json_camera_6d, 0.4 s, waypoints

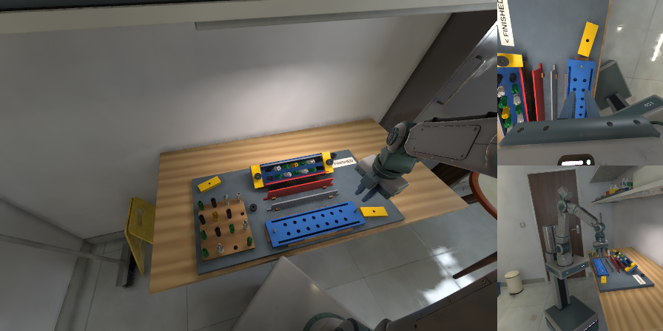R 349 89 567, 0 64 77, 41 70 -59, 16. Base. Head 40 50. Camera 671, 0 -64 -77
{"arm": {"position": [0.349, 0.089, 0.567], "rotation": [0.912, -0.318, 0.261, 0.411, 0.697, -0.587], "gripper": 0.016}, "base": [0.000, 0.000, 0.000], "head": [0.699, 0.877]}

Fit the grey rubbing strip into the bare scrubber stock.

{"arm": {"position": [0.240, 0.075, 0.653], "rotation": [0.972, -0.179, 0.151, 0.234, 0.746, -0.624], "gripper": 0.016}, "base": [0.000, 0.000, 0.000], "head": [0.699, 0.877]}
